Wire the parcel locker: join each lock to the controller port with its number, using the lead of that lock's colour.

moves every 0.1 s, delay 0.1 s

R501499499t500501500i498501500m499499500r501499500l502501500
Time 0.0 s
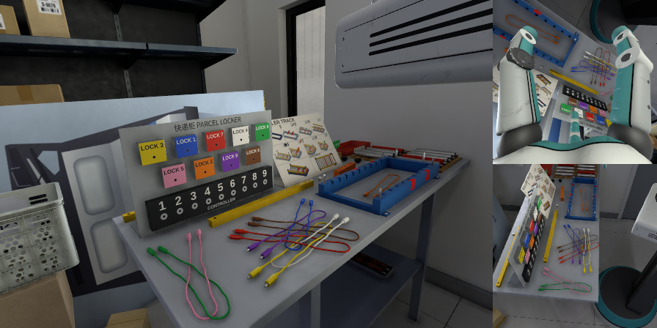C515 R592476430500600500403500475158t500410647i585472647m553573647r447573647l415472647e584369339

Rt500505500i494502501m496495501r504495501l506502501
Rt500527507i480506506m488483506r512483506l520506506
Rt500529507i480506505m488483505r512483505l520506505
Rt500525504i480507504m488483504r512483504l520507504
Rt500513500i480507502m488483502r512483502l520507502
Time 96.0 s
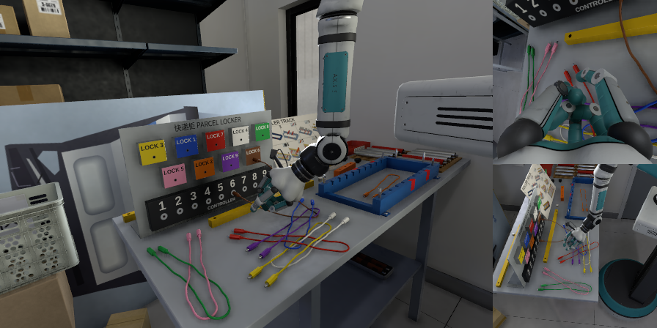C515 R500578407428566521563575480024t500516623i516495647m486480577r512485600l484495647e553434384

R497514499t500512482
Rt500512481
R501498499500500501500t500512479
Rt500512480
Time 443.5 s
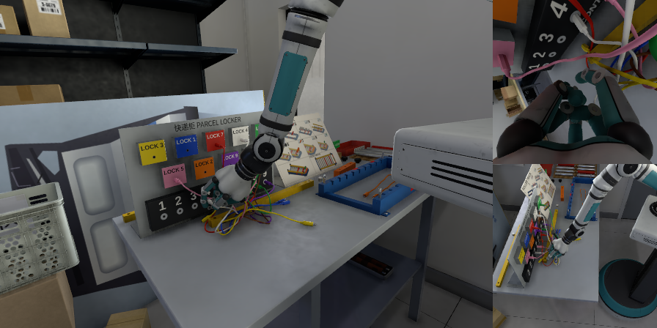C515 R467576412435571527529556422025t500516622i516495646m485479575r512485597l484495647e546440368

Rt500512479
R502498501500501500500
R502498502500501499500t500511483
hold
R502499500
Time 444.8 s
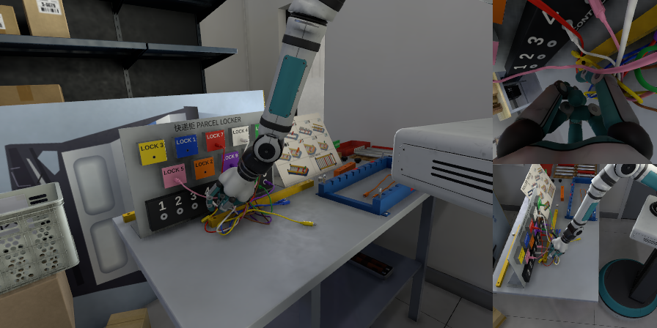C515 R471580416441576527544559432025t500517622i516494647m485479575r512485597l484495647e546443370

R502520503506491492500t500511481
R501519501t500512479i500501500
R501515500
R501507500t500511483
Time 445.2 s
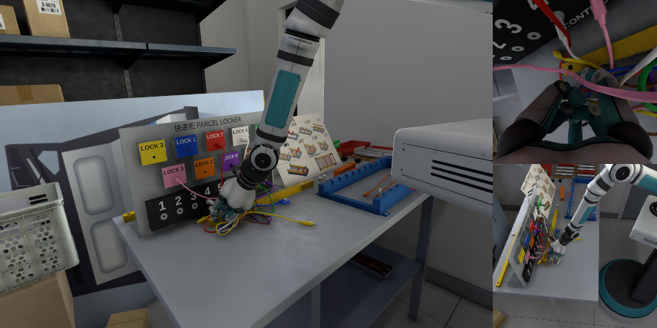C515 R472590418446580526560558445025t500517621i516494647m485479575r512485597l484495647e544449373

hold
hold
R501499499500499500500
Rt500511481
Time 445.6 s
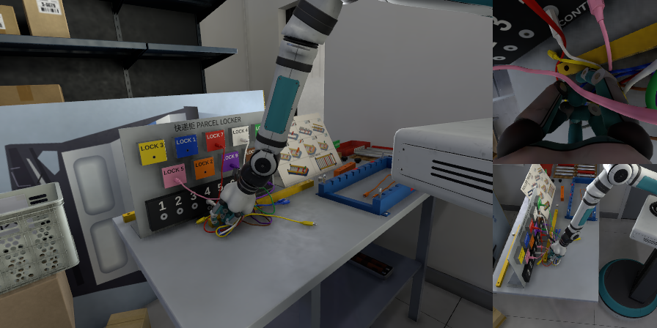C515 R472592419446580527560558445025t500516622i516495647m485479575r512485597l484495647e543451374

Rt500512479i489503496l511504496
Ri487504494l513504494
Rt500511483i487504494l513504494
Ri489504494l510503494
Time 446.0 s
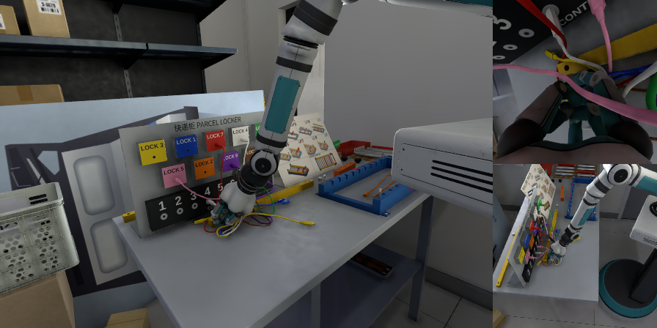C515 R472592418446580526560558445025t500517621i508497644m485479575r512485597l492497644e543451374

hold
Rt500511482
Rt500511480i492501495
hold
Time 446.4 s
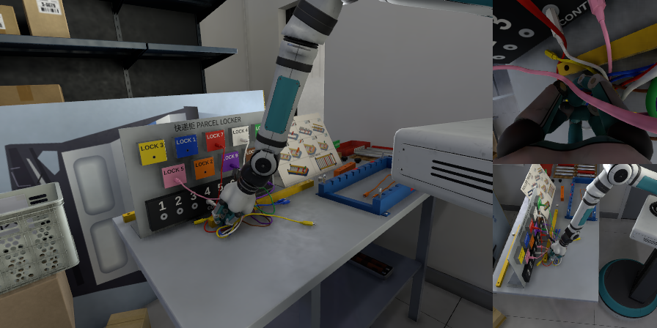C515 R472592418446580526560558445025t500516622i506500643m485479575r512485597l494500643e543451374

hold
Rt500511482
Rt500511483
hold
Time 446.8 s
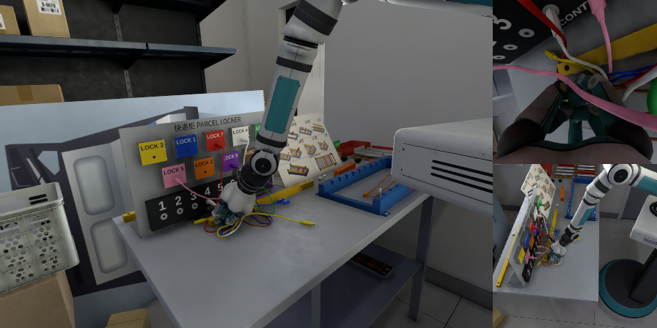C515 R472592418446580526560558445025t500516621i506500643m485479575r512485597l494500643e543451374

hold
Rt500509488i510495504l491495504
Rt500512480
Rt500512478
Rt500512479
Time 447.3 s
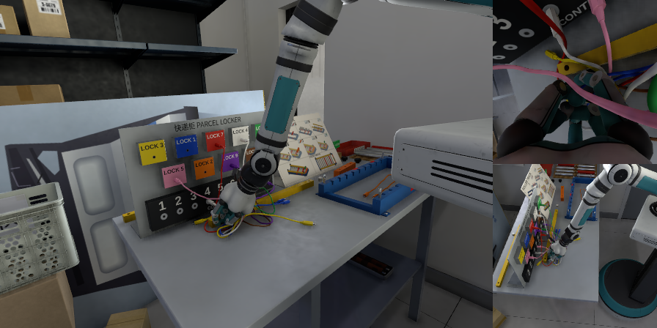C515 R472592418446580526560558445025t500516622i513496646m485479575r512485597l488496646e543451374

Rt500511483
Rt500511483
hold
hold
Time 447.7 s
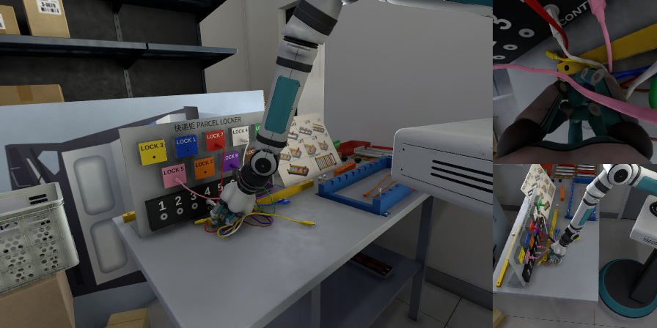C515 R472592418446580526560558445025t500516622i515495647m485479575r512485597l485495647e543451374

Rt500511481
Rt500512479
hold
Rt500511483
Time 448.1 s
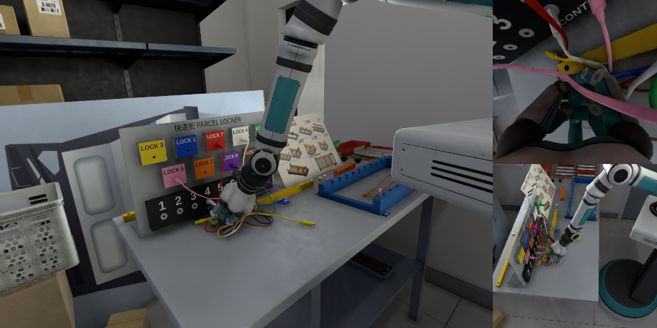C515 R472592418446580526560558445025t500517621i515495647m485479575r512485597l485495647e543451374

R501497499
R503490494
R504483488
R504478483500501501500t500511481
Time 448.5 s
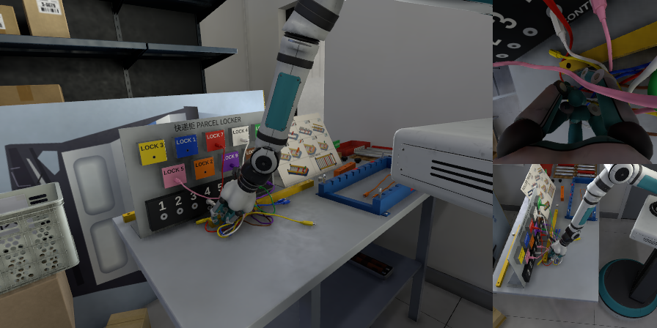C515 R473589417446580526560558445025t500516622i515495647m485479575r512485597l485495647e544449373

R503475480500502502500t500512479
R502476480500504502500
R501485487t500511483
R501495495500501501500
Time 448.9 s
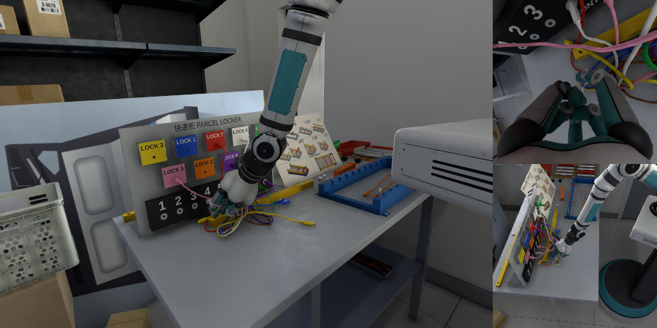C515 R474580409445579528557560443025t500517621i515495647m485479575r512485597l485495647e546440366

R501499499
Rt500511482
Rt500511481
R501496496500501501500t500512479
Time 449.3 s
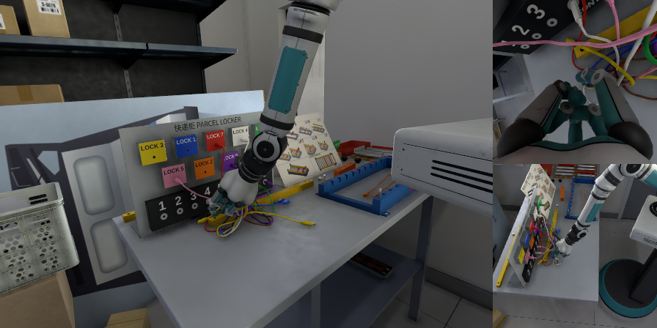C515 R474580409445579528556560443025t500516622i515495647m485479575r512485597l485495647e546439366

R500491491500502501500
R499487484500504501500t500511483
R498485476500506502500
R497485472501507503500
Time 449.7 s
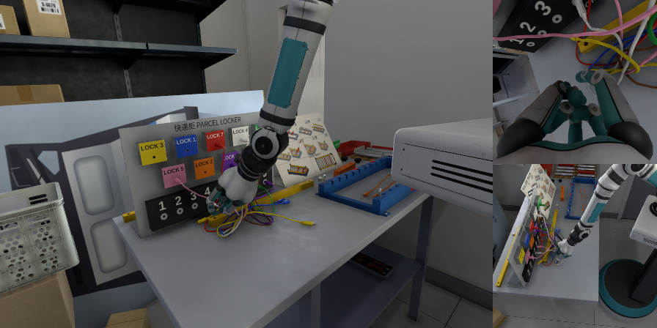C515 R473576404445578531552561440025t500517622i515495647m485479575r512485597l485495647e546436362

R497488470501506502500t500511482
R496491469500505502500t500511481
R496492469500503502500t500512479
R498494472500501502500
